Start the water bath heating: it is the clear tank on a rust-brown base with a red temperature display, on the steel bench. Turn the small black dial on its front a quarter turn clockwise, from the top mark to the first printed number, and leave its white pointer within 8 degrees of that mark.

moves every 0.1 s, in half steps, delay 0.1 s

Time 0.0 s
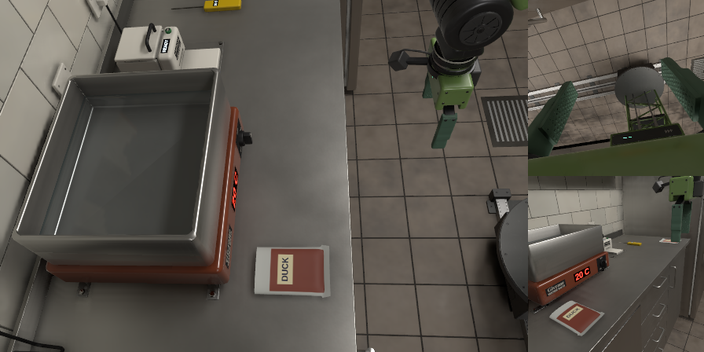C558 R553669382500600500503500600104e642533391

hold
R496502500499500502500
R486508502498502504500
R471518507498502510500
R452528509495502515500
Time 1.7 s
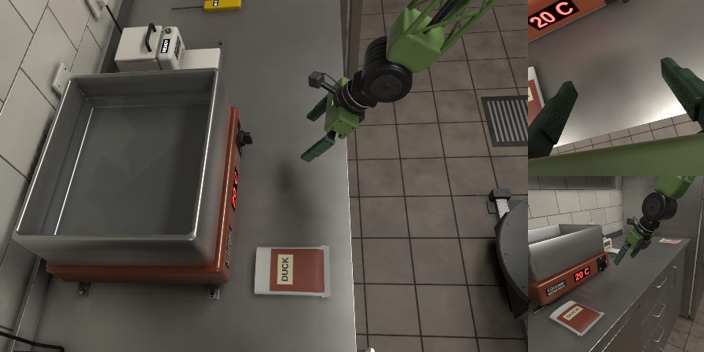C558 R489703401436577505515505599104e595559397

R408548538513510534500
R424540532511508529500
R446526522508506521500
R467516514507504514500
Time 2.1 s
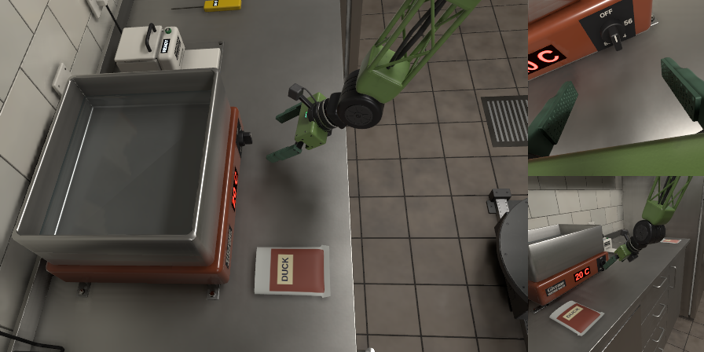C558 R472712408423562515520501598104e579573398

R483508508
hold
hold
hold
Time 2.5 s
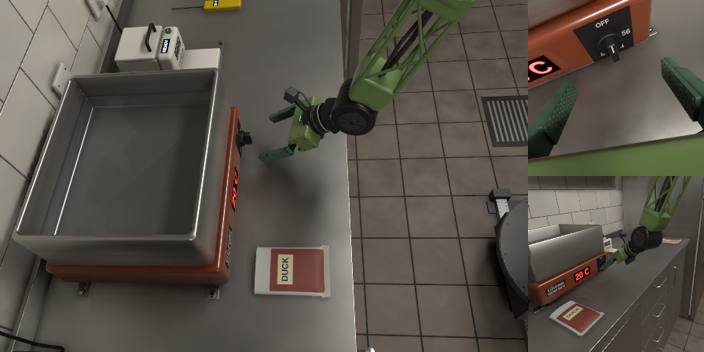C558 R470713409421559517521500598104e577575398

R498502499500500500460
R490506502499500502460
R480510506499500502460
R467516509500500500460
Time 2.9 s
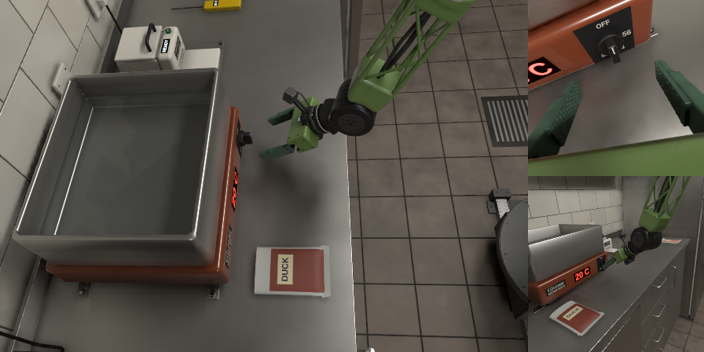C558 R468714410421559516521500598076e575576398

R460520511500498500460
R457520509502498501467
R459516508502500501478
R467510505500500500500
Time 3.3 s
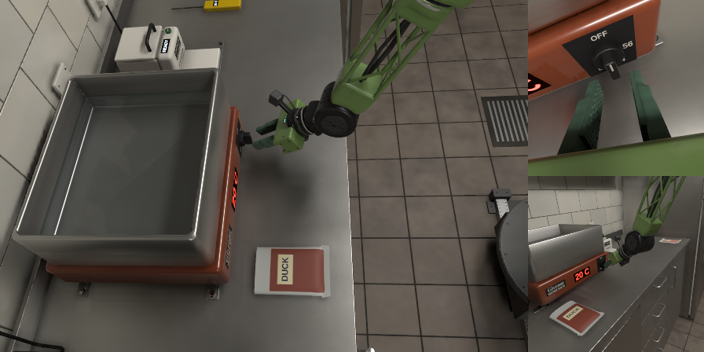C558 R459718412421559516520500598025e570582400

R479506504
R488502501
R491500500
hold
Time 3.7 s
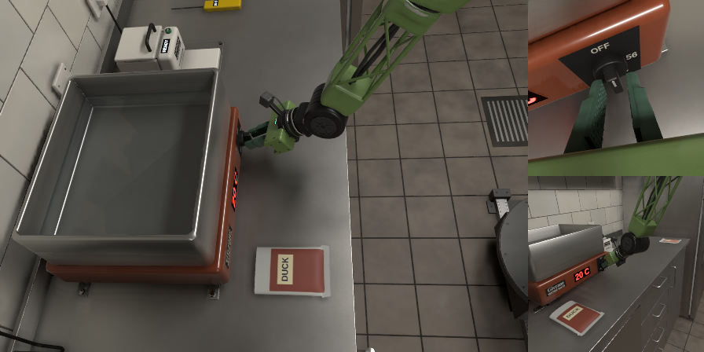C558 R455719413421559516520500598025e568584400

hold
hold
R500500500500500500475
hold
R498500499
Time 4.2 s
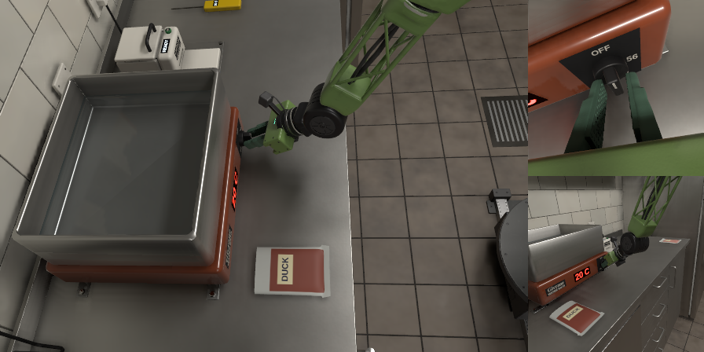C558 R455719413421559516520500598015e568584400

hold
hold
hold
R498500499495500502500
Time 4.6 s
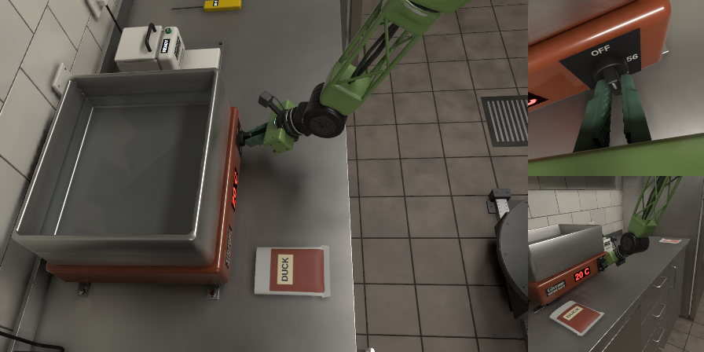C558 R455719413421559516519500598014e568584401

R498502499487500501500
R499502497476502500500
R499502497469504501500
R499500497465504500500
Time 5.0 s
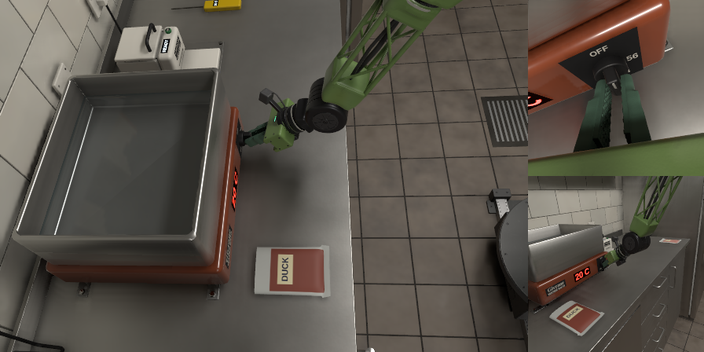C558 R455719412420559507518513598014e569584405

R497500497463504499500
R497500497463504499500
R497500497461504500500
R498498495459502499500
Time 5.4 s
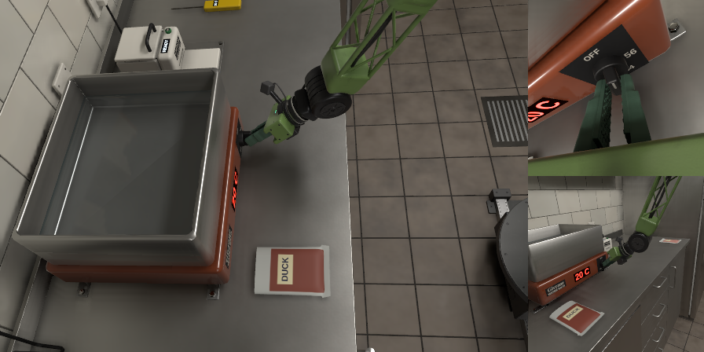C558 R455719411419558490517539590013e569585411

R498498495454502499500
R498498495450504499500
R498498495448504499500
R498496495446502498500
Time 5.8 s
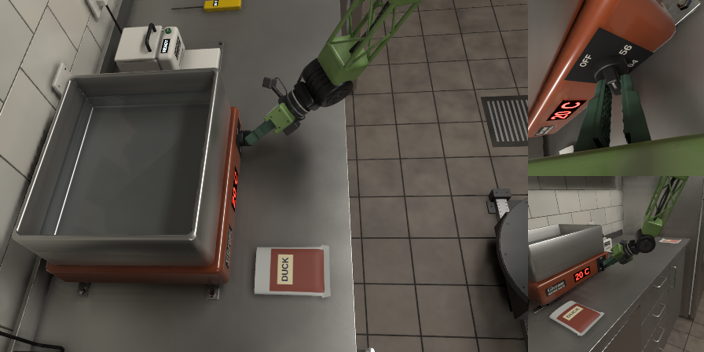C558 R455718410418550471516569571013e567589419

R498496495446502498500
R498496495446502498500
R498494495446500498500
R498494495446500498500
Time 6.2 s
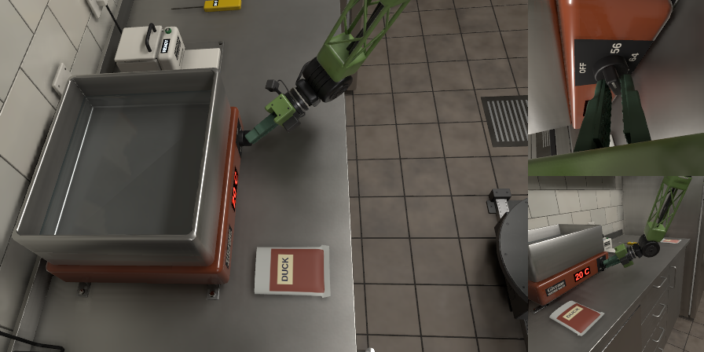C558 R455717409418533454515591538013e563596427

R498494495451500498500
R497496497460500497500
R497496497469498497500
R497498497479498497500
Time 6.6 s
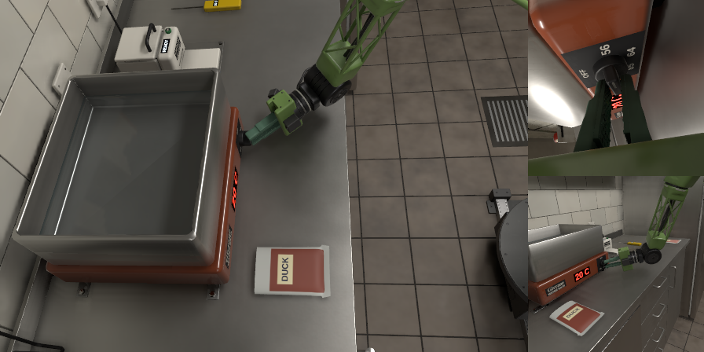C558 R455716409417515446514599506013e558604431

R497498497488498497500
hold
hold
R496500498499498497514
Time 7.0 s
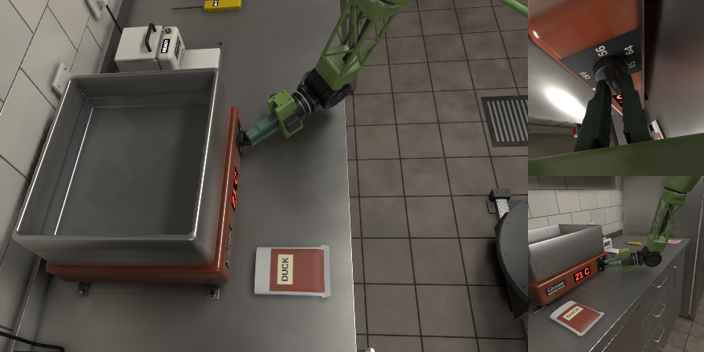C558 R455716409417511445514599499013e558605431

hold
hold
R500500500501500498500
hold
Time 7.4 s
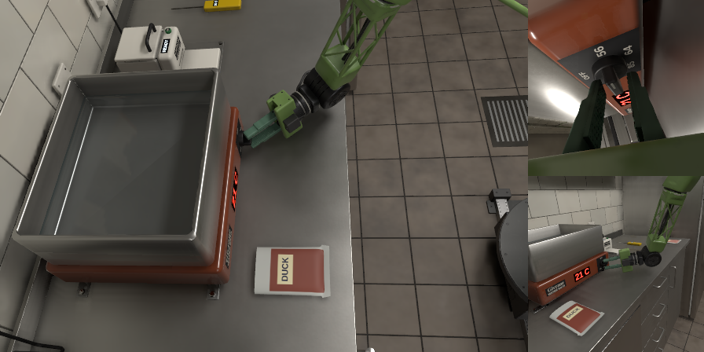C558 R455716408418511444515599498027e558605431

R505498502501500498500
R515498505501500498513
R534492511505500494500
R549486518510500487538
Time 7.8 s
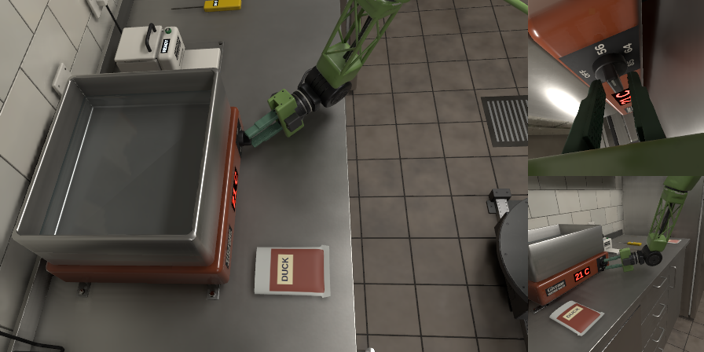C558 R458716409418513444516599499030e560602432

R563468522514500478500
R566456523520500470540
R566442523524500467528
R562436523524500467528
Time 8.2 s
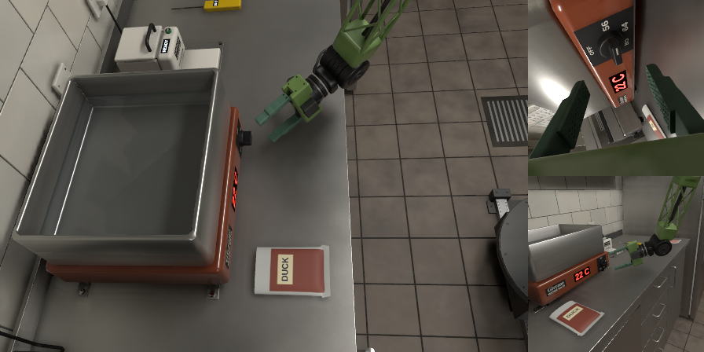C558 R471708414422534448533594511083e576581432

R547446517519500471500
R530460511513500480500
R513482506507500490500
R504494502
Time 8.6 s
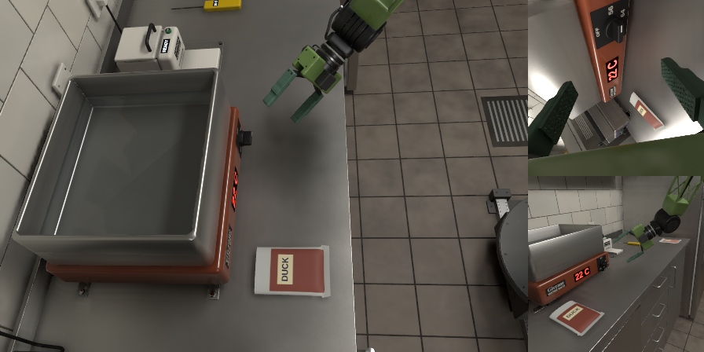C558 R480698417430553453549584522104e588568429

hold
hold
R500500500
hold
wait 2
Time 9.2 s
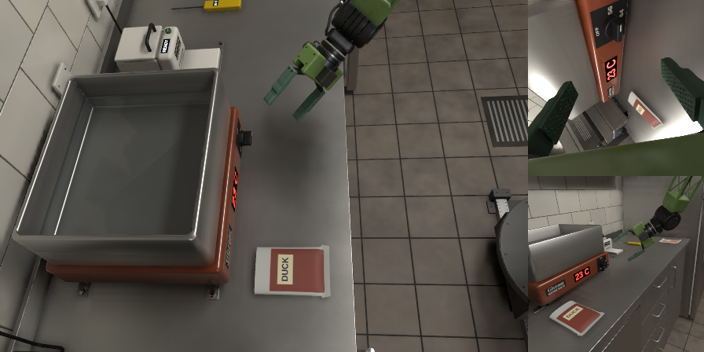C558 R480697417430554453550584522104e588568429

hold
hold
hold
hold
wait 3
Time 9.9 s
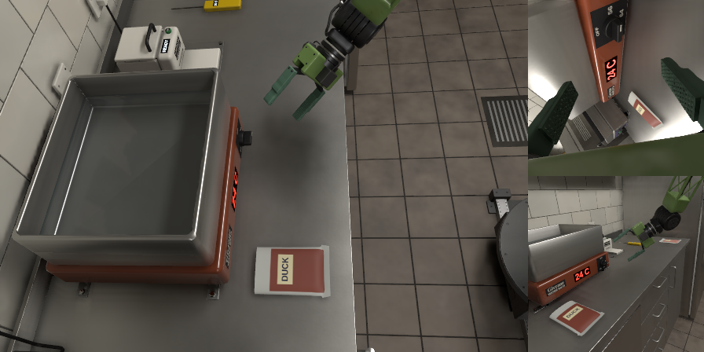C558 R480697417430554453550584522104e588568429

hold
hold
hold
hold
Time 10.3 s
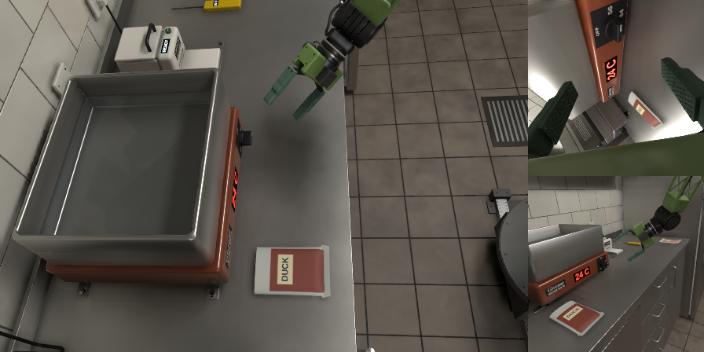C558 R480697417430554453550584522104e588568429

done
